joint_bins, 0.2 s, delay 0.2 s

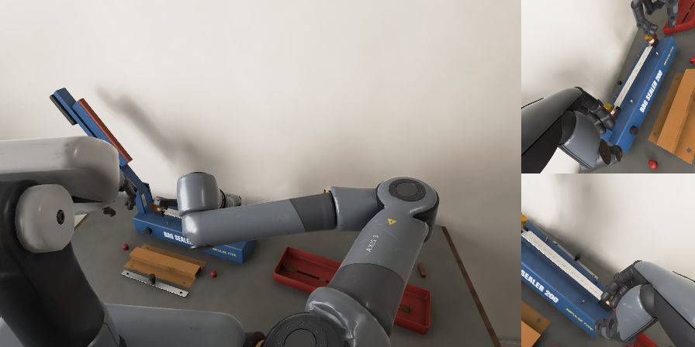R joints 87 56 -77 137 56 -96 110, 479 -25 136, 5 -1 -100, 98 -20 5, 27, tips 17 25 124, 25 69 125, 6 69 125, -13 40 67. L joints 19 86 -7 129 89 -60 1, 521 252 150, 11 3 -99, -71 70 -6, 27, tips 17 -25 123, 25 -69 125, 6 -69 124, -13 -40 66. Torso joints 530. Camera -93 -185 673, 83 9 -55, 10 -99 -2

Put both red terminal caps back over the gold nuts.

121 134 126 138 116 145 109 73 128 128 128 128 128 128 128 128 128 128 128 128 116 121 115 130 107 141 128 75 128 128 128 128 128 128 128 128 128 128 128 128 128
